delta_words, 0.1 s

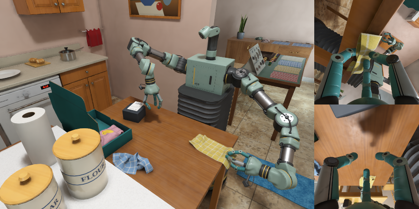R -25 579 995, 14 98 -11, 92 -8 38, 49, tips 0 -33 147, 28 16 146, -28 16 146. L 359 706 683, -72 14 68, -65 -50 -58, 23, tips 0 15 146, 25 -16 150, -13 -7 146. Base. Camera 710, -1 50 87, 100 1 0

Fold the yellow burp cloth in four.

R right 0 open 1t500500500i500500500m500500500 L right 3 up 3 near 3 tipaway 0 close 15t500499500i489508496m500500500 B500500500
